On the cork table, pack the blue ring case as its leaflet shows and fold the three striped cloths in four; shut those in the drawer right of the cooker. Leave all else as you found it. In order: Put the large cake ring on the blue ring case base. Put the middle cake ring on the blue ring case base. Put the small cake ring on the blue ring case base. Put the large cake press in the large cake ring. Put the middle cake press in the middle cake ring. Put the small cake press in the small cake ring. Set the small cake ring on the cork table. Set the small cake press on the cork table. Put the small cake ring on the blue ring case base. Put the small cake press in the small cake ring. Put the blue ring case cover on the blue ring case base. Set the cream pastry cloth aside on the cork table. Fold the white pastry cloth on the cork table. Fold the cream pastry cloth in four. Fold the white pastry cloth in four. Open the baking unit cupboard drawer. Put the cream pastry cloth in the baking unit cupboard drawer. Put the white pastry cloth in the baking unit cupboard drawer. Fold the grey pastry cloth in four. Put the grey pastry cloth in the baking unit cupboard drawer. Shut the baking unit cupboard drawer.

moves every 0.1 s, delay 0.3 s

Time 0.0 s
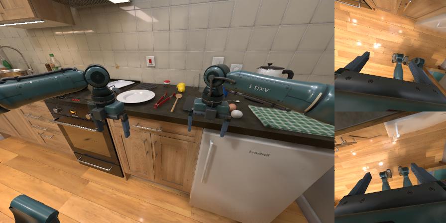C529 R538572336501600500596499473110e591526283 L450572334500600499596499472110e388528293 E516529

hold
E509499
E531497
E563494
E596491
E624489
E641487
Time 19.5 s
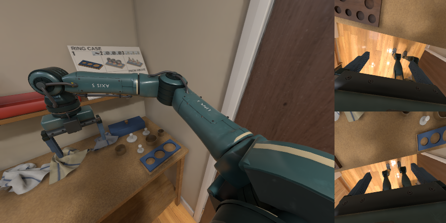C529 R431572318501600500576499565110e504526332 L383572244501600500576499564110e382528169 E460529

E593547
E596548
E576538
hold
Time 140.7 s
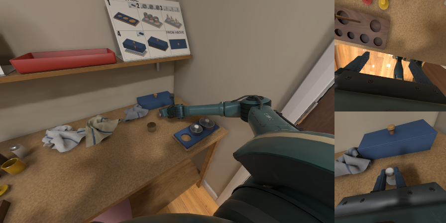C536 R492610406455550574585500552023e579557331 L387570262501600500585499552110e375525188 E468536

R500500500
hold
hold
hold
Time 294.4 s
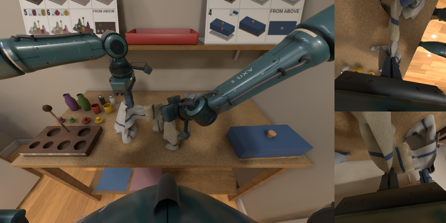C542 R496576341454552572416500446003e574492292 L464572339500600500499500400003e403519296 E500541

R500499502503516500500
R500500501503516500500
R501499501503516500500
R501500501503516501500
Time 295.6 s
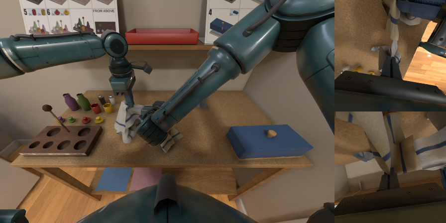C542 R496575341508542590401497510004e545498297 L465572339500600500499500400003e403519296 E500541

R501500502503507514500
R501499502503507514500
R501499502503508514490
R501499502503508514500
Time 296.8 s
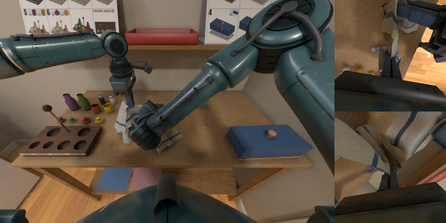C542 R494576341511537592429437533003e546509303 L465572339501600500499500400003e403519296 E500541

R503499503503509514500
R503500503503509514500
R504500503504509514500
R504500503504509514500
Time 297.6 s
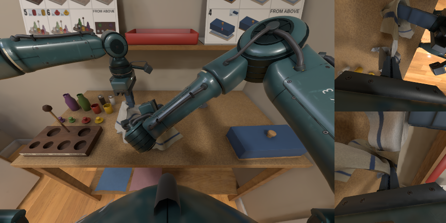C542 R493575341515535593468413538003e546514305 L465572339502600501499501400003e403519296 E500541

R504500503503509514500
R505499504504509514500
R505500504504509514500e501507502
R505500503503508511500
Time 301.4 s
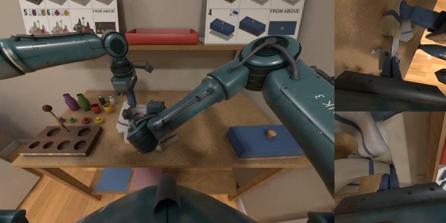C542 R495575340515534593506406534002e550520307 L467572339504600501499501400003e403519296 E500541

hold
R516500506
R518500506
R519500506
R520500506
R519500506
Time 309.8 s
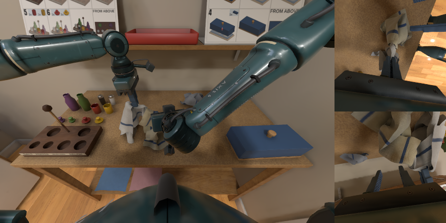C542 R498574331476549584404501472047e565495296 L469572339507600501498501400003e403520296 E500541

R510495490498486499500
R511496493499486500500
R512497496500485501500e547512487
R514499499500485502500e553522486
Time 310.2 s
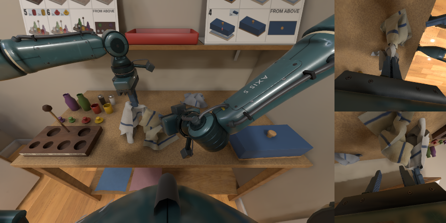C542 R502572326460552575412501453050e580493291 L469572339507600501498501400003e403520296 E500541

R515500500501485502500e553527483
R515500500501484502500e549527479
R515499500501484501500e543525476
R515500500501485501500e535521476
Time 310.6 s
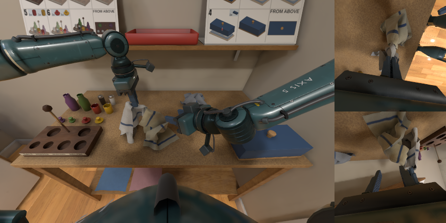C542 R508571325443551565425499434050e601501284 L469572339507600501498501400003e403520296 E500541

R515500500501485502500
R515499500501484502500
R515499499501484502500
R515499499501484502500
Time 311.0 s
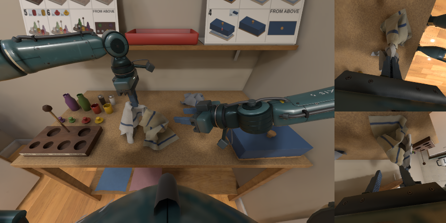C542 R514571325429548551441499419050e617510274 L469572339507600501498501400003e403520296 E500541

R516499499501484502500e512511487
R517499499501484501500e512517490
R517501498501484501500
R517500499501485501500
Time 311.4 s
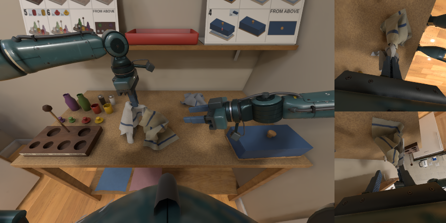C542 R521571325417545533462499407050e623513267 L469572339507600501498501400003e403520296 E500541

R517500499501485502500e507519497
R515500498501484502500e505520501
R514500498501485501500e502516504
R509499499501491501500e502510501
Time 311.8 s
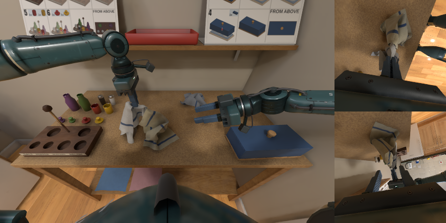C542 R528571324412544517481500402050e626519265 L469572339507600501498501400003e403520296 E500541

R505500500e501506500
R503500500e501503499
Re500501500
R500500500
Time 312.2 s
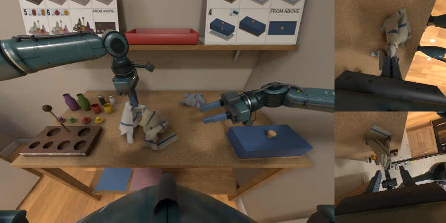C542 R533571323409542502498501400050e627525265 L469572339507600501498501400003e403520296 E500541

hold
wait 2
L501490498
L503480497500500501500
L504475496
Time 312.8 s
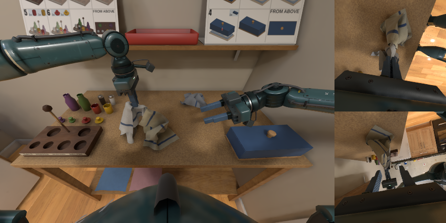C542 R533571324409542502498501400050e628526265 L469572339507600501498501400003e403520296 E500541

L504475497500499502500e507486499
L503476497e507485498
L503476497499500501500
L503476496499500501500
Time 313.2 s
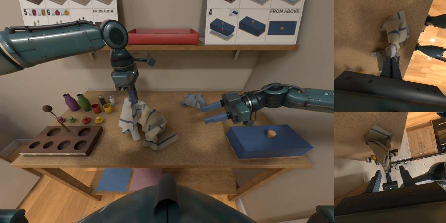C542 R533571324409542502498501400050e628526265 L471564337506600501498502400003e405516296 E500541

L503476496
L504476496500500501500
L503476497
L503476496500500501500
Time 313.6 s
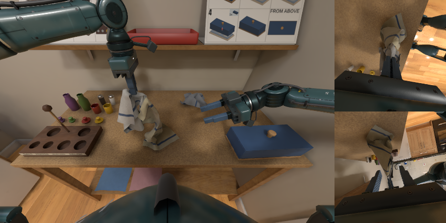C542 R533571324409542502498501400050e628526265 L472553336504600501499501400003e408510295 E500541

L503477496500500502500e509485497
L504477497
L504476497499500501500
L503476496499499501500
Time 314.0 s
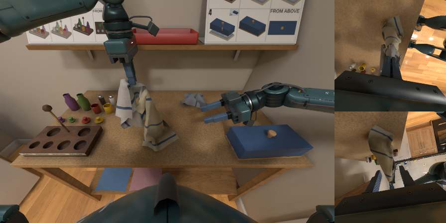C542 R533571324409542502498501400050e628526265 L473543334503600501499501400003e411505294 E500541

L503476496e510484494
L504476496500500501500e511479491
L504477496500500501500e512478490
L503479497500500501500e511480490
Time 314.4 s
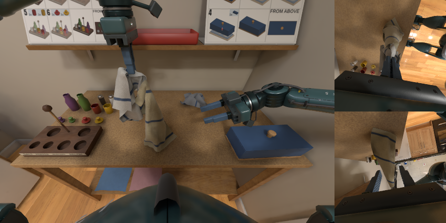C542 R533571324409542502498501400050e628526265 L475533333501600500500500400003e415500293 E500541

L502482498500500501500e510486493
L502487498
L501492499
hold
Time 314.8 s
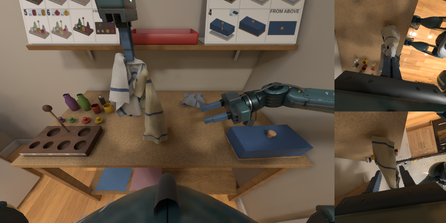C542 R533571324409542502498501400050e628526265 L476523332499600500500500400003e420492289 E500541

L500499500
hold
hold
hold
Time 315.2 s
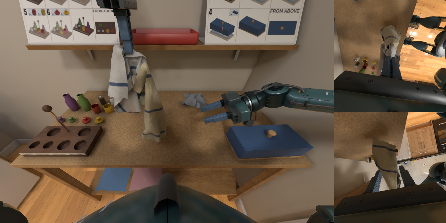C542 R533571324409542502498501400050e628526265 L477520331499600500500500400003e421491289 E500541

hold
hold
hold
hold
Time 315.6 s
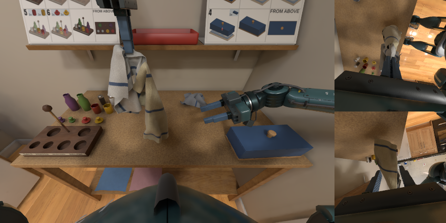C542 R533571324409542502498501400050e628526265 L477520331499600500500500400003e421491289 E500541

hold
hold
hold
hold
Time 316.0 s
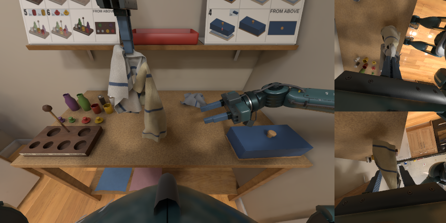C542 R533571324409542502498501400050e628526265 L477520331499600500500500400003e421491289 E500541

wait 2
R497501499501505502500e504508494 L501499502500493500500
R493501498502511504500 L502499504500487500500
R492501496502514504500e510516482 L504498504500484500500
R492501497502515504500e508516484 L503498504500484500500
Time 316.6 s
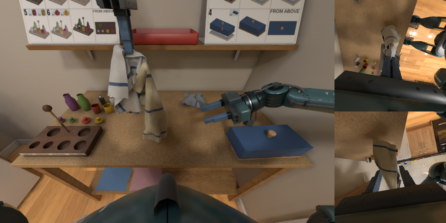C542 R533571324409542503497501400050e628527264 L477520331499600500501500400003e421491289 E500541

R493501497503515505500 L503499505500484500500
R493501497503514505500 L503499505500484500500
R493501497502514505500 L503499505500484500500
R494501498502514505500 L503498505500484500500
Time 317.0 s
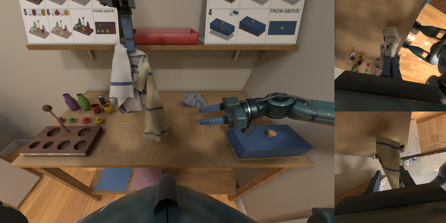C542 R530572322409535523477503403050e632534257 L478520333499600500524500403003e424490289 E500541

R494501497503514505500 L503498504500484500500e508496498
R494502497503514505500 L503498504501484500500e507495497
R494502497502514504500 L503499504501485500500e506497500
R495501497502514504500e499516503 L503499505500485500500e507498501
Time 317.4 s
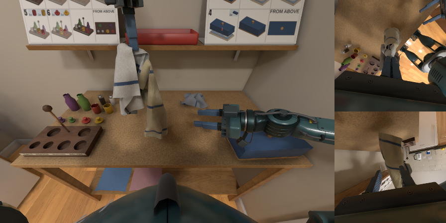C542 R527572321414527543457505410050e633538254 L479519336499600499546500411003e427489289 E500541

R495501499503513505500 L502499506500484500500e508498500
R498502500502508503500 L503499505500485500500e507498500
R499500500 L502499502500491500500
hold
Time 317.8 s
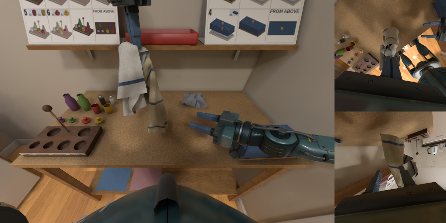C542 R524573320423520560439504421050e633544255 L480519338499600500565500424003e430488289 E500541

L499500500500499500500
R500500500500500501500
L500500500
hold
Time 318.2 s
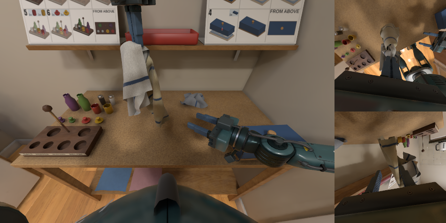C542 R524573320425518564435504424050e632545256 L481518339499600500573501432003e431487289 E500541

hold
hold
hold
hold
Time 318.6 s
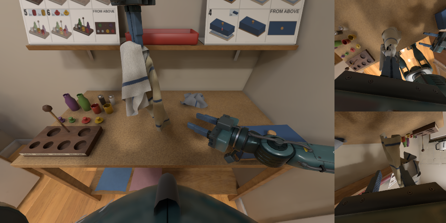C542 R524573320425517564435503424050e632545256 L481518339499600500574501432003e430487289 E500541

hold
hold
hold
hold
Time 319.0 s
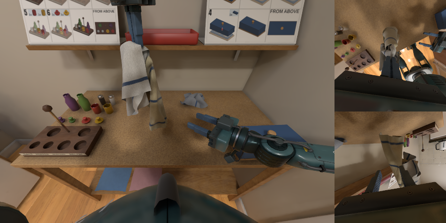C542 R524573320425517564435503424050e632545256 L481518339499600500573501432003e430487289 E500541

hold
hold
hold
hold
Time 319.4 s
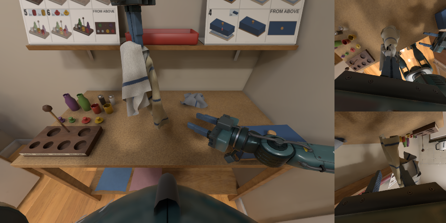C542 R524573320425517564435503424050e632545256 L481518339499600500573501432003e430487289 E500541

hold
hold
hold
hold
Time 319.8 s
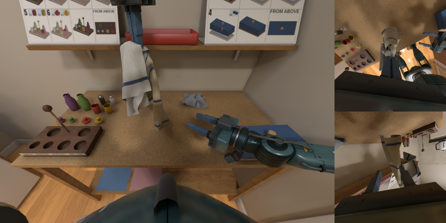C542 R524573320425517564435503424050e632545256 L481518339499600500573501432003e430487289 E500541

hold
hold
hold
hold
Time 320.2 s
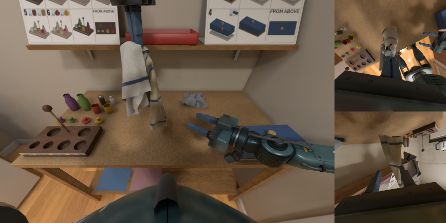C542 R524573320425517564435503424050e632545256 L481518339499600500573501432003e430487289 E500541

hold
hold
hold
hold
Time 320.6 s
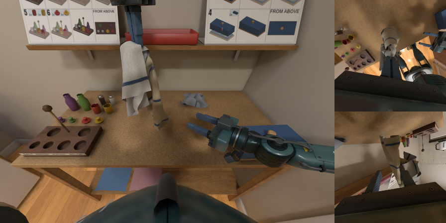C542 R524573320425517564435503424050e632545256 L481518339499600500573501432003e430487289 E500541

hold
hold
hold
hold
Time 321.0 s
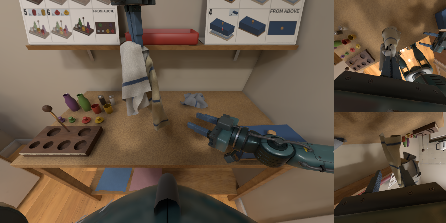C542 R524573320425517564435503424050e632545256 L481518339499600500573501432003e430487289 E500541

hold
hold
hold
hold
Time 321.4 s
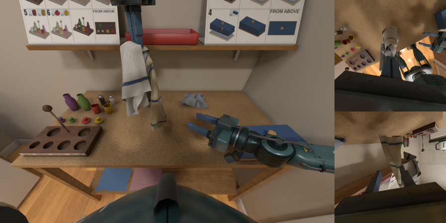C542 R524573320425517564435503424050e632545256 L481518339499600500573501432003e430487289 E500541

hold
hold
R496499502500502500500 L501499503500493500500
R492499505500503501500 L502498507500487500500
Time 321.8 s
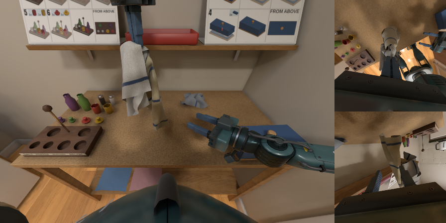C542 R524573320425517564435503424050e632545256 L481518339499600500573501432003e430487289 E500541

R491499506501504502500 L502499509500484500500
R492499506501504502500 L502499508500484500500
R491498504501504502500 L502498508500484500500
R491498505501504502500 L502498508500484500500
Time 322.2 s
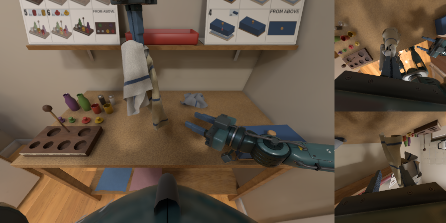C542 R521573321427516566433503426050e631546259 L481518340499600499581501441003e432487289 E500541

R491498505501504502500 L502499508500484500500
R491498506501504502500 L501499508500484500500e510499500
R491499505501504502500 L501499508501484500500
R492499505501504502500 L502498508501484500500
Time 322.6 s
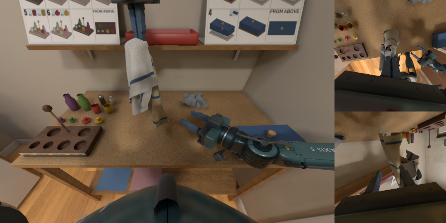C542 R517572324431513571428502430050e627549268 L482517344499600499594500465003e437488291 E500541

R493498505501504502500 L502499508500485500500
R494498505500503502500 L502499509500485500500
R495500503500502501500 L502499509500484500500
R497500501 L502498508500484500500
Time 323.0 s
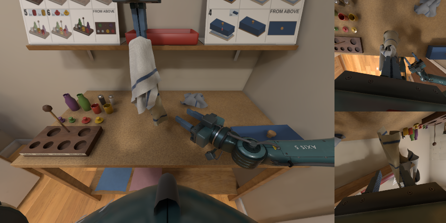C542 R514571326435510576424501435050e623552274 L483517348499600500599501488003e442488291 E500541

R498500501 L502499508500484500500
L502499508500484500500
R500500500 L502499508500484500500
L501499508500484500500
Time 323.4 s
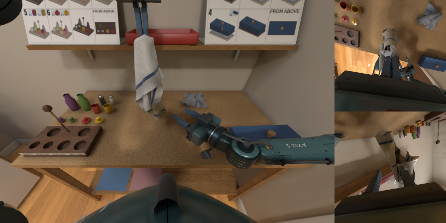C542 R512571327437509577423500436050e621552277 L484516351500600500599500511003e447491293 E500541

L501499507500484500500
L501499506500485500500
L501499504500491500500
L501500503
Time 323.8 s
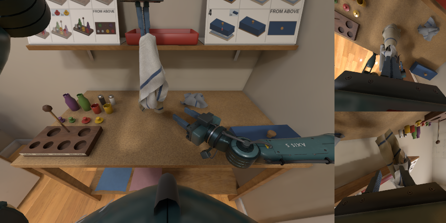C542 R512571327437509577423500436050e621552277 L484516354500600500595500531003e452493294 E500541

hold
hold
L500499500
hold
